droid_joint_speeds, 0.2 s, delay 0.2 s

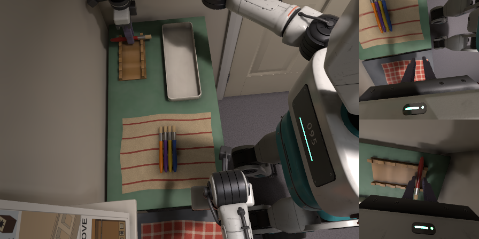R joints 83 48 -77 37 80 -91 -11, 563 -536 811, 0 0 -100, -1 -100 0, 24. L joints 99 34 -87 122 100 -93 -4, 346 99 892, 1 0 -100, -100 4 -1, 24. Torso joints 266. Base. Camera 423 176 1674, -1 -39 -92, -99 10 -3

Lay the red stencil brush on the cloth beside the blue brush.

[0.00, 0.00, 0.00, 0.00, 0.00, 0.00, 0.00, 0.93, 0.00, 0.00, 0.00, 0.00, 0.00, 0.00, 0.00, 0.81, 0.000, 0.000, 0.000, 0.00]
